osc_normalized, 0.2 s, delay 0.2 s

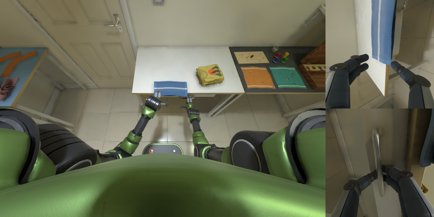R 606 -240 696, 98 0 -19, 19 0 98, 0, tips 0 -5 143, 12 3 144, -12 3 144. L 520 29 871, 84 -12 -53, -53 7 -85, 50, tips 0 34 145, 12 -33 147, -12 -33 147. Base. Head 0 66. Camera 95 -1 1602, 40 0 -91, 0 -100 0

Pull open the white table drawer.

[-0.058, 0.000, 0.002, 0.000, 0.000, 0.000, 1.00, 0.000, 0.000, 0.000, 0.000, 0.000, 0.000, 0.000, 0.000, 0.000, 0.000, 0.000, 0.000, 0.000, 0.000, 0.000, 0.21, 0.000, 0.000, 0.000, 0.000, 0.000, 0.000, 0.000, 0.000, 0.000, 0.000, 0.000, 0.000, 0.000, 0.000]
